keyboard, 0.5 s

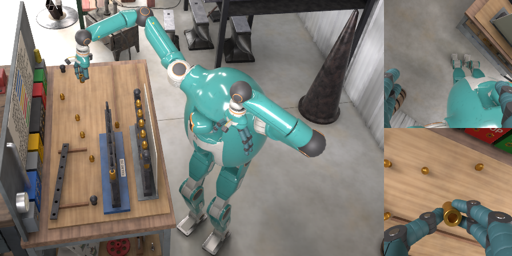R -448 1383 1576, -15 99 -1, -56 -8 82, 8, tips 0 -11 143, 12 13 145, -12 14 146. L 211 1170 1031, 0 100 0, -78 0 63, 126, tips 0 75 145, 12 -74 147, -12 -74 147. Base. Camera 2446, 4 73 68, 100 -6 0

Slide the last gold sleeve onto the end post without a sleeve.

R> d65 r52 s83 i1 q14 j1 x8
